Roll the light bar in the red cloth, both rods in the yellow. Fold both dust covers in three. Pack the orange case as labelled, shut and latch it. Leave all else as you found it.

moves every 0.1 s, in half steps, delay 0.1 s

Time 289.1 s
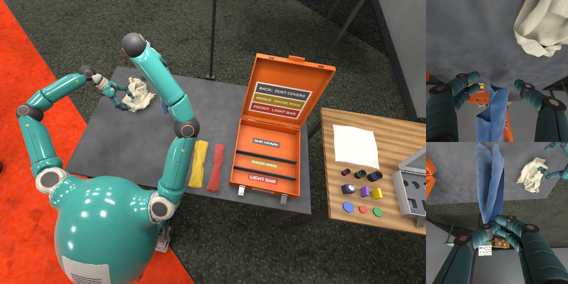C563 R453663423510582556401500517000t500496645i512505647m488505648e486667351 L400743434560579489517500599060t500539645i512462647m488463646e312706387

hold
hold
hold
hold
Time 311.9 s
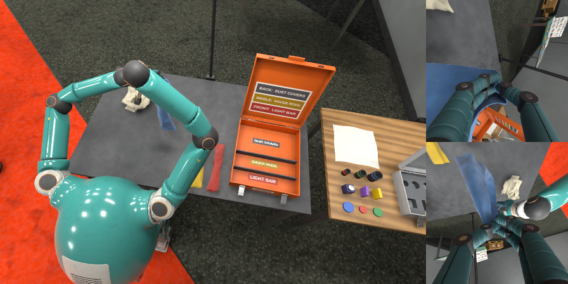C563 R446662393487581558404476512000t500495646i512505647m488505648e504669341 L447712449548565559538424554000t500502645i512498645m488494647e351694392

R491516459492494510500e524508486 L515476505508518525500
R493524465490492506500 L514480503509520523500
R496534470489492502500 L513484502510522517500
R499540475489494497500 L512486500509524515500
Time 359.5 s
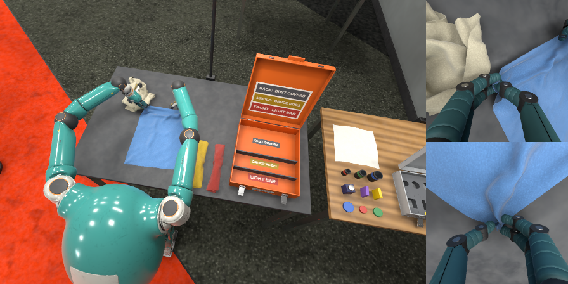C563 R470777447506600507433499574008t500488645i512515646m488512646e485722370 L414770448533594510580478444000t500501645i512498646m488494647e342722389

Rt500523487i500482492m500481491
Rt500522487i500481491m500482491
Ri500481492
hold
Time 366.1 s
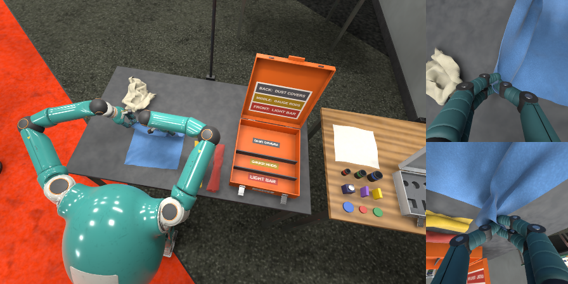C563 R459758405537588530453490588000t500496641i512509644m488506644e506697358 L405756412534591525510523403000t500501645i512498646m488494647e314713376

R507486535501526513500 L507484538496496500500
R506486536503526512500 L509484539495496499500
R507486538504528514500e490498503 L508484540496494498500e523492512
R507490538502528515500 L508488540495494499500
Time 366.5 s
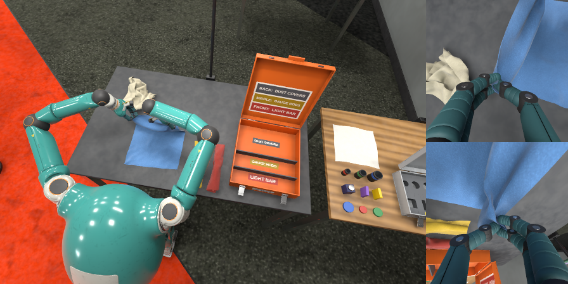C563 R460754412533591524472485595000t500496641i512509644m488505644e505698359 L407752420534591522513519403000t500501645i512498646m488494647e319713379

R508492540501526513500 L508492540
R508500540501526513500 L509500541497496499500
R509506541503526512500 L508506544499494498500
R510510543503526512500t500518489m500485492 L508512544499494498500
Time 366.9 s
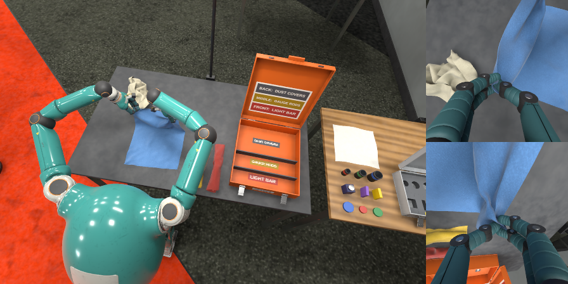C563 R462753421528594518494483598000t500496641i512509644m488505644e502699361 L409750429534592520516516403000t500501645i512498646m488494647e324712382

R508512544503526512500 L510516543499496498500
R509516541504526514500 L508518544499496498500
R508520540504526514500 L507522543500496500500
R508524537503522510500m500485492 L507526538502494499500
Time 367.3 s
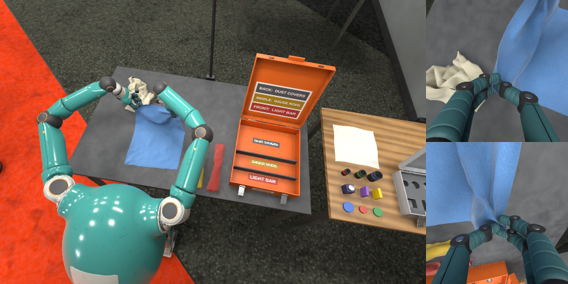C563 R464756431521597515518481597000t500497641i512509644m488505644e498705364 L411754439534592520520514403000t500501645i512498646m488494647e331715385

R506528534504518507500 L507530535503492498500
R506530529504516507500 L508534533505492497500
R507530526504514507500e490512506 L506534529506494499500
R505520516503510505500t500518489m500485492e495504503 L503522517
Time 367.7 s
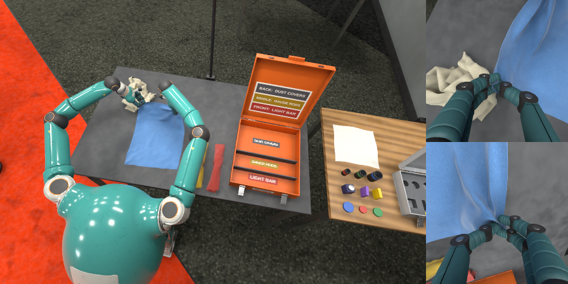C563 R465761437518597514531481593000t500497641i512509644m488504644e496708366 L413759446534591524524516404000t500501645i512498646m488494647e334718386

R501506506e500502500 L501506506502498499500
hold
hold
Ri500483492
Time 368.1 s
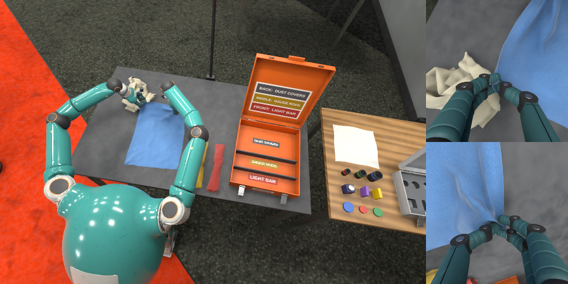C563 R466764439516598515535480592000t500497641i512509644m488504644e495709366 L413762448534590526526517405000t500501645i512498646m488494647e335720387

hold
R499496494502502499500 L498498492
R497492483505504497500 L495492480504500500500
R494488475507506496500 L492488472510500501500
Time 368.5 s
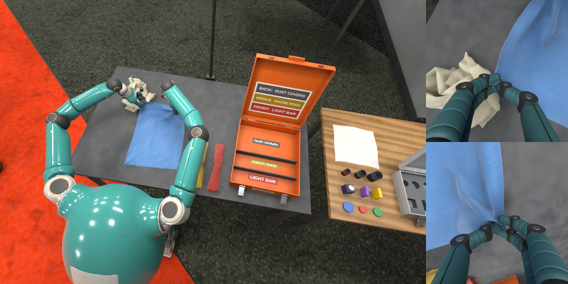C563 R465763438517597516536479591000t500497641i512509644m488504644e497708365 L413762447534590526526518405000t500501645i512498646m488494647e333719386

R492488472505508497500 L494486471510500501500
R494488471505508497500 L496488470509500499500
R495490473507508496500 L495490468509500499500e467486485
R494490471508508498500 L494492466509502499500
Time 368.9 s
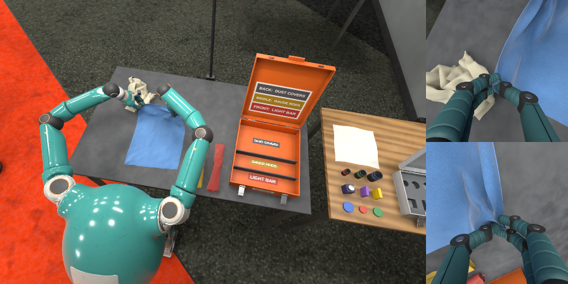C563 R464761433520596519539475588000t500497641i512509644m488504644e500706364 L412759442534588532526524406000t500501645i512498646m488494647e328718384

R492492467506506499500 L493494465507502500500
R494496466505506497500 L492498463504502502500
R494498464505506497500 L491500461504504502500
R494498464505504497500 L492500460
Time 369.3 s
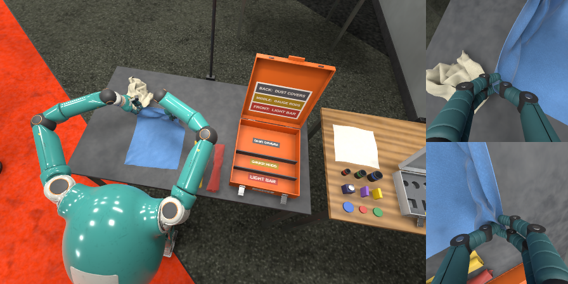C563 R463759426522595523543469585000t500497641i512509644m488504644e504704361 L410758434535587536525529408000t500501645i512498646m488494647e322716381

R493498462508504498500 L492500460503502501500
R497498472505504497500 L494500471504502502500
R499500487502502499500 L496500486503502501500
hold
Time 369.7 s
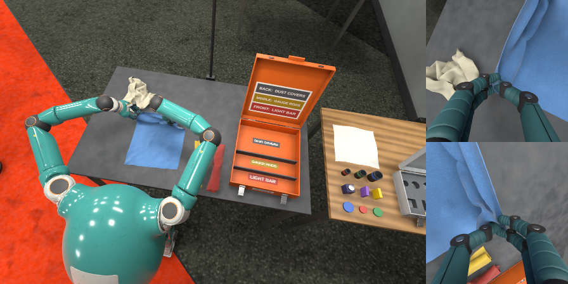C563 R462759419525593527545464582000t500497641i512509644m488504644e508702359 L408758426534586538522532408000t500501645i512498646m488494647e317715378

hold
hold
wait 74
R499500503 L499500503
R501502513503498501500e494492501 L503500517
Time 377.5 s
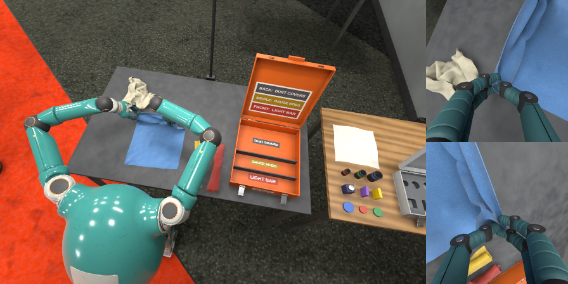C563 R462759419525593527545464582000t500497641i512509644m488504644e508702359 L408758426535586538522532408000t500501645i512498646m488494647e317715378

R503504524506496499500e495500503 L507500531
R504504530506496499500e497502502 L508500537503500501500
R505506532507494500500e498508504 L508500540
R504502530507494500500 L508498540
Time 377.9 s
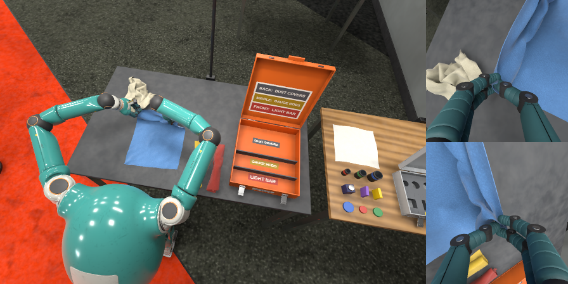C563 R462760424525592531543461582000t500497641i512509644m488504644e507702360 L410758432535585539522533408000t500501645i512498646m488494647e321716381

R504506530507494500500 L507498538
R504506530507494500500 L507498538502498499500
R506508529507496500500 L507500538
R505508527506494499500 L508504537503500501500
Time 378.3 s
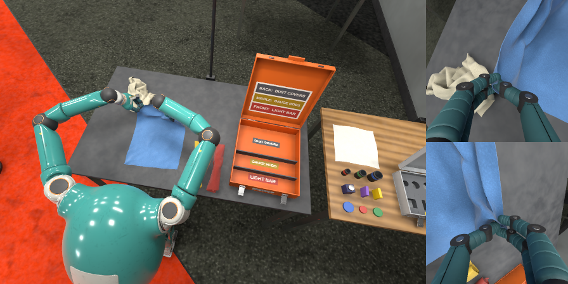C563 R463761430523590536539458582000t500497641i512509644m488504644e507704360 L411758440535585539523533408000t500501645i512498645m488494647e324717382

R504510526506492499500 L507506535
R503510524506494499500 L506508534502500499500
R503512521506494499500 L506510534
R503512521506492499500 L506510534502500499500
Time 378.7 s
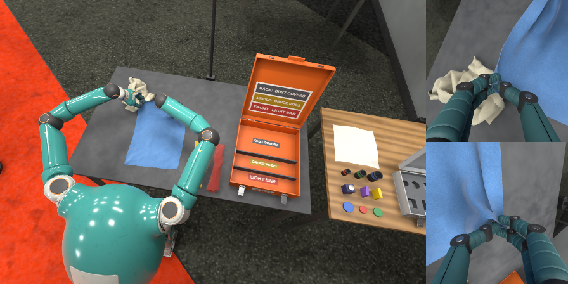C563 R464763436522589541535454581000t500497641i512509644m488504644e506706361 L413759448535585540522534409000t500501645i512498645m488494647e329718385

R503512521506492499500 L506510534503498501500
R503510521506492499500 L506510534
R501512518506492499500 L506508534
R501512513505494497500 L506510534503500498500
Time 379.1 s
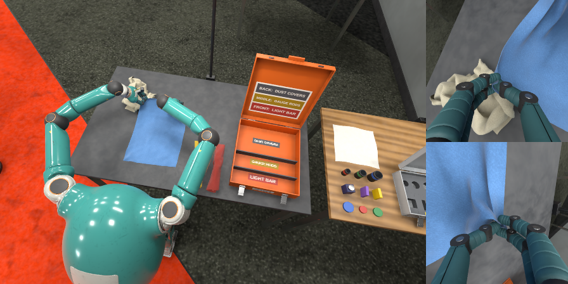C563 R465765441521586546529450581000t500497641i512509644m488504644e507709362 L414761456534585541523535409000t500501645i512498645m488494647e335720387

R500510512507496496500 L506510534506498499500
R501506509507496496500 L505510532506498499500
R499506505505496497500e501494497 L506508529
R499504503503496498500e500494500 L504506519503500501500e514498503
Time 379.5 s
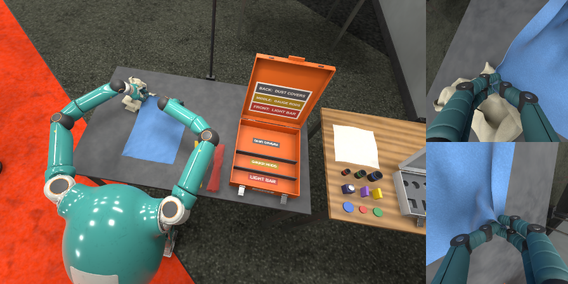C563 R465767443521584551525445580000t500497641i512509644m488504644e506709362 L416763463535583544524537410000t500501645i512498646m488494647e339722388

hold
hold
hold
hold
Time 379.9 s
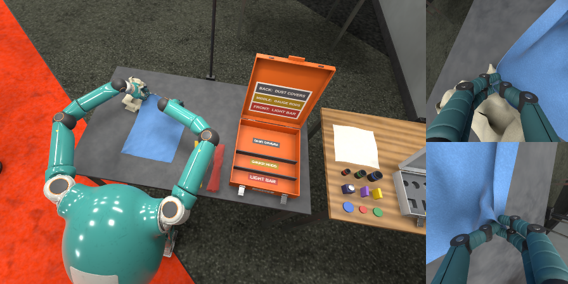C563 R465768443521583552524444580000t500497641i512509644m488504644e506709362 L416764464535583544524538411000t500501645i512498646m488494647e340722388

hold
hold
hold
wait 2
R500498493504500500500 L497496488503498498500
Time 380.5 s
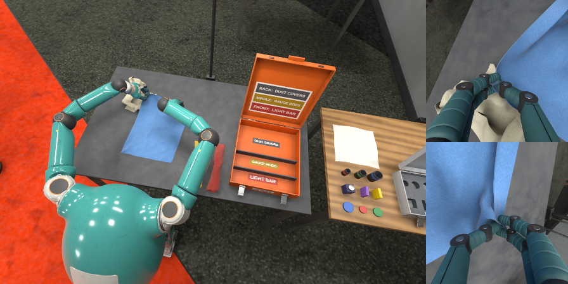C563 R465768444521583552524444580000t500497641i512509644m488504644e506709362 L416764464535583544524538411000t500501645i512498646m488494647e340722388

R499496487509500499500 L494492475508496498500
R498496480511498498500 L492490467509496499500
R498496480511498498500 L495490468509498499500
R499496482511498498500 L496492470508498498500
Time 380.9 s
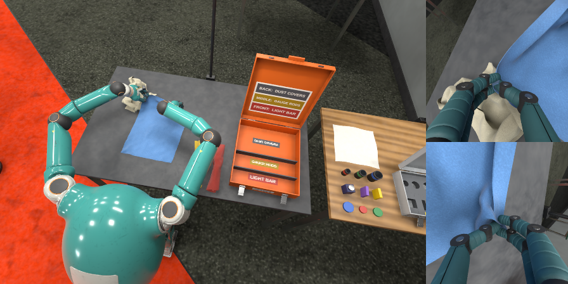C563 R464767441521580556523440577000t500497641i512509644m488504644e509708361 L415762460535580549526542413000t500501645i512498646m488494647e335721387

R499496482511500498500 L493492469508496498500
R499496482510500497500 L492490467511496498500
R498498480510498497500 L494492466509498499500
R498498480509498499500 L494494466506498499500
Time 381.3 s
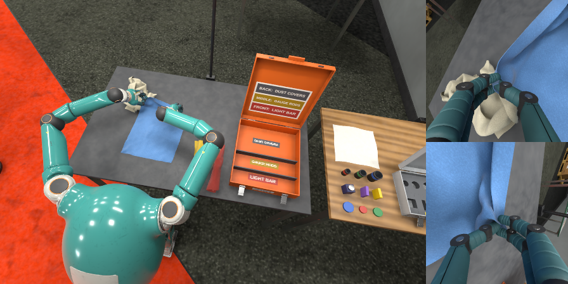C563 R464766437522575562522434572000t500497641i512509644m488504644e512708359 L414760453535576555529547417000t500501645i512498646m488494647e328720384

R497500479509498499500 L494496466504498500500
R497500479508498498500 L493496465504498500500
R497500476510500497500 L493496465504498500500
R497498476511500498500e504494495 L493498462504498500500
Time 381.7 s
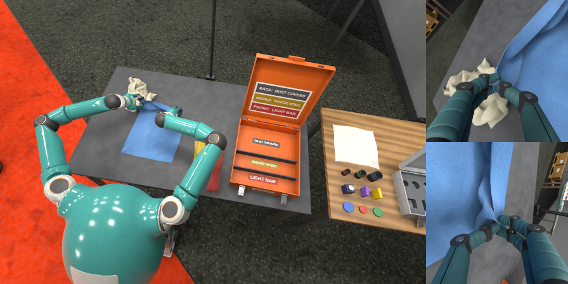C563 R463766433521571567520429568000t500497641i512509644m488504644e514708357 L412759446534573559530550419000t500501645i512498646m488494647e323719382

R495498477509498499500 L492498463504498500500
R495498477509498499500 L493500465503500498500
R495502477508500498500 L493500465503500498500
R497504479506500499500 L494504464
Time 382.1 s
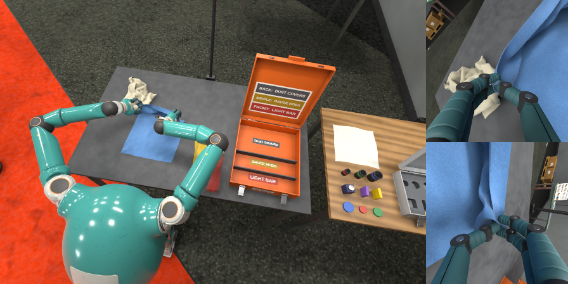C563 R462765428521565572519424563000t500497641i512509644m488504644e516707356 L411759438534571561532553421000t500501645i512498646m488494647e319719380

R497504479503500498500 L493506465498500501500
R495502477502500499500 L494508466
R495502477502500499500 L494510466e491490494
R495504477 L494510466498500501500e490492492
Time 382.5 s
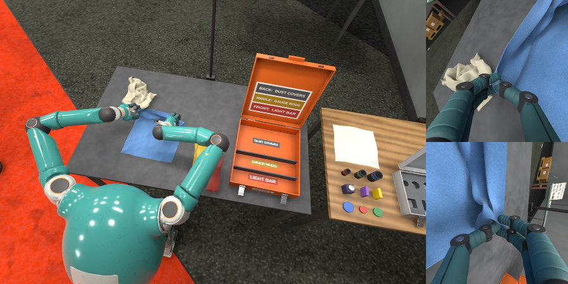C563 R461766423522563575518422560000t500497641i512509644m488504644e517708356 L409760430534571561532553421000t500501645i512498646m488494647e316719378

R495504477502500499500 L494510466
R495504477503500501500 L494510466497502499500
R495504480503500501500 L495510468
R497502488502500499500 L498506480498500501500
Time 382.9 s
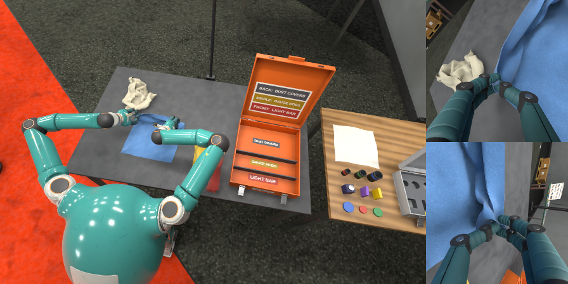C563 R461767418522562575518421559000t500497641i512509644m488504644e517708356 L408762423535572560531552420000t500501645i512498646m488494647e313718376

hold
hold
hold
L500500500
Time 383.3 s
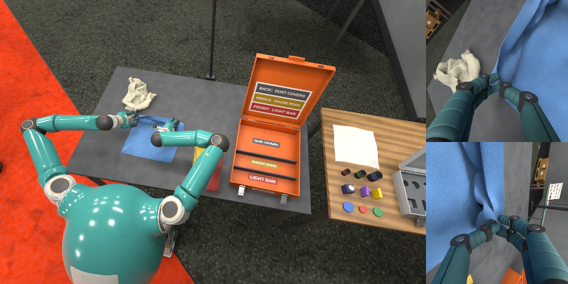C563 R460767416522561576517421559000t500497641i512509644m488504644e517708356 L407763421534573560531551420000t500501645i512498646m488494647e313718376

R500496500502498499500 L500498500
R498482501500490493500e499480494 L501482502
R497468502498482485500 L502462503498502501500
R496460500498480480500 L503454505
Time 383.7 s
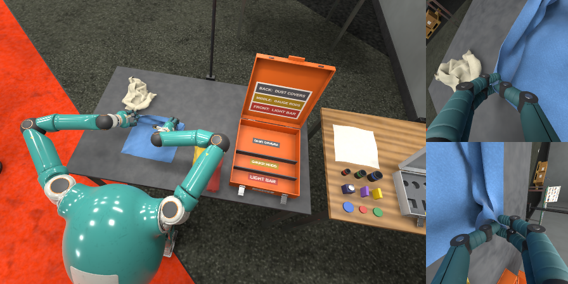C563 R460763417520560577509420560000t500497641i512509644m488504644e517705355 L407759421534573559530551419000t500501645i512498646m488494647e313716376

R497460499498478480500 L505452504497502499500
R497460502499478482500 L505454504
R497460502499478482500m500485492 L503454505498500501500
R495462503498478480500 L504452507498500501500
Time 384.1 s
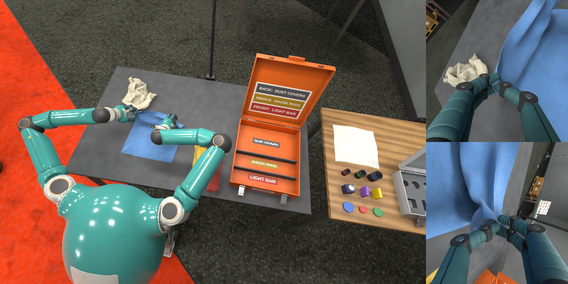C563 R459756417517558579491421560000t500497641i512509645m488504644e519701352 L408750422535574558530550418000t500501645i512498646m488494647e314713376

R495464503499480479500e505470485 L506452506497502502500
R494468501502480480500e500474488 L508450505
R492472502504478479500e503482489 L509450506
R490476503504478479500e505486490 L510448505
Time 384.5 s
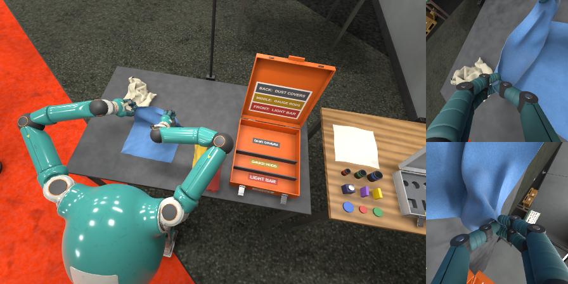C563 R458748417513556582470424557000t500497641i512509645m488504644e519695349 L409740423535575556529549417000t500501645i512498646m488494647e316709376

R491478505505478481500e503486489 L511448507498500501500
R491476505505478481500t500519489 L511446507
R490478503505478481500 L511448507499500503500
R490478503506478480500 L512446504e523470503
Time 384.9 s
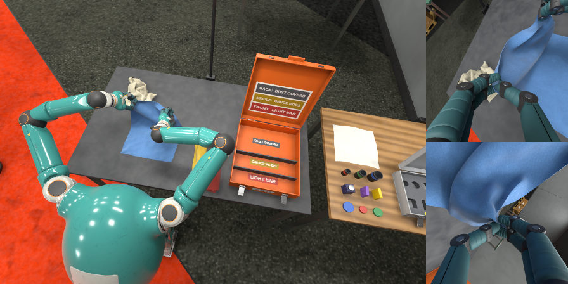C563 R455742418506551586447428546000t500497641i512509645m488505644e520692346 L412727425534576555528548417000t500501645i512498646m488494647e321703378

R491478505505480478500i500482492m500484492 L513446506
R490478503504480479500 L511448507498500501500
R489476504504478479500t500519488i500481491 L511448507
R491476505505478481500m500483491 L510446505498500501500
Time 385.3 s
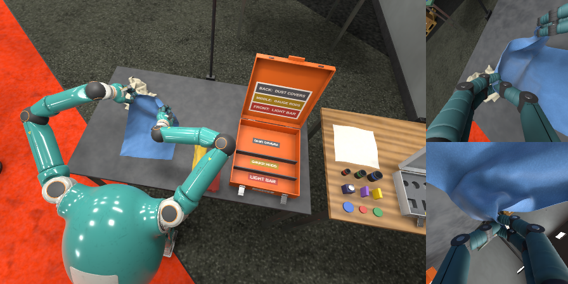C563 R453738419500547588430437534000t500497642i512509645m488505644e521689344 L415716426533577555528548416000t500501645i512498646m488494647e327698379

R491476505505478481500 L510446505
R491476505506478480500 L511446507499500503500
R489474504506478480500 L511446507
R489474504506478480500 L514444508503500501500
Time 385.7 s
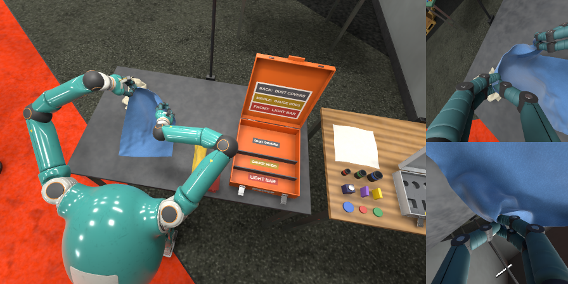C563 R451733420493544590419446521000t500497642i512509645m488505644e522688342 L417706427532578554527547416000t500501645i512498646m488494647e331694379

R489472504509478480500e502484485 L514442508506500499500
R489470504511478479500e504486484 L514442508506498499500
R489468504511478479500e509498488 L514442508505498497500
R489468504509478480500e514508492 L515442510505498497500
